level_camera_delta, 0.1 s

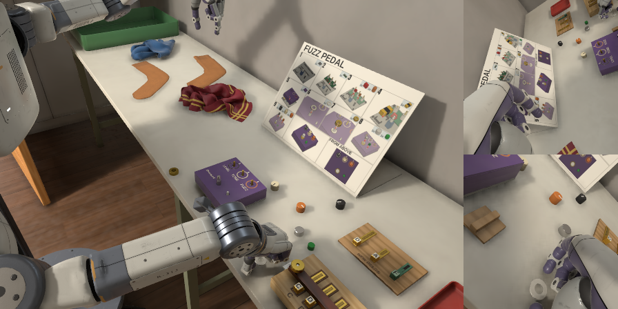R 72 627 461, 0 100 0, 71 0 70, 24, tips 16 20 106, 17 74 108, 6 43 74, -10 40 66, -21 39 60. L -67 304 1030, 0 100 0, -79 0 62, 38, tips 15 -11 124, 15 -83 126, 7 -44 74, -10 -40 66, -21 -39 60. Base. Camera 627, 1 60 80, 100 -1 0

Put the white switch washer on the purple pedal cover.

R500503500500500500501t500499500i500500500m500500501r500500500l500500501 L500500500500500500499t500499501i500500500m500500500l501500499 B500500500
